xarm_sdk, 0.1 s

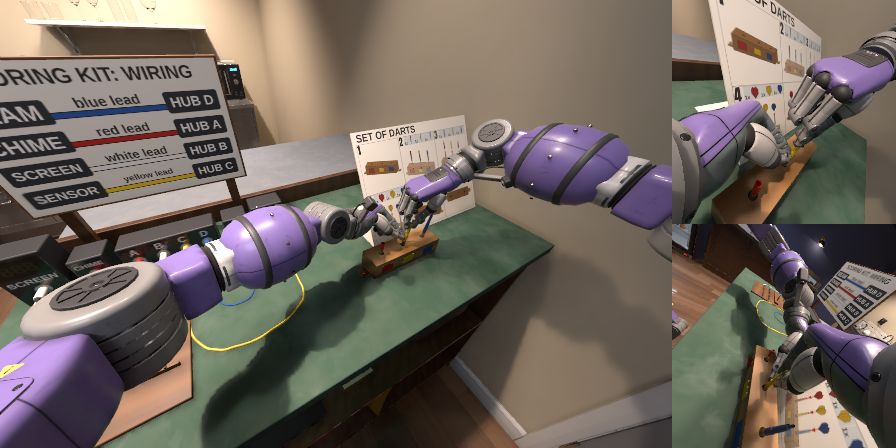R 471 -360 111, 7 17 -98, 23 96 18, 0, tips 13 38 124, 16 54 125, 7 45 70, -10 41 62. L 482 -348 76, -41 -70 -59, -86 50 0, 0, tips 13 -42 123, 17 -49 125, 6 -44 68, -10 -41 60. Base. Head -24 38. Camera 170 -35 430, 72 -32 -62, -41 -91 0
right.set_servo_cartesian([470.7, -360.5, 110.6, 169.5, 1.7, 166.0])
right.set_gripper_position(0)
right.move_thumb(13.1, 37.7, 124.3)
right.move_index(16.4, 54.3, 125.5)
right.move_middle(6.8, 44.8, 69.7)
right.move_ring(-9.8, 41.0, 62.4)
left.set_servo_cartesian([481.9, -348.1, 76.4, -179.9, -54.1, -120.3])
left.set_gripper_position(0)
left.move_thumb(13.0, -41.6, 123.5)
left.move_index(17.2, -49.0, 124.7)
left.move_middle(6.3, -43.6, 67.5)
left.move_ring(-9.9, -41.2, 60.0)
base.move(0.0, 0.0, 0.0)
head.move(-24.3, 38.1)

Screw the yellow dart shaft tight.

right.set_servo_cartesian([470.2, -360.8, 110.2, 169.4, 1.7, 166.0])
right.set_gripper_position(30)
right.move_thumb(15.1, 32.7, 124.3)
right.move_index(15.4, 59.3, 125.5)
right.move_middle(6.8, 44.7, 69.2)
right.move_ring(-9.8, 40.9, 62.5)
left.set_servo_cartesian([479.6, -351.3, 75.3, -179.8, -54.1, -120.4])
left.move_thumb(15.4, -45.3, 122.5)
left.move_index(17.8, -46.2, 124.2)
left.move_middle(6.3, -43.6, 67.4)
left.move_ring(-9.9, -41.2, 59.9)
base.move(0.0, -0.2, 0.0)
head.move(-24.2, 38.1)
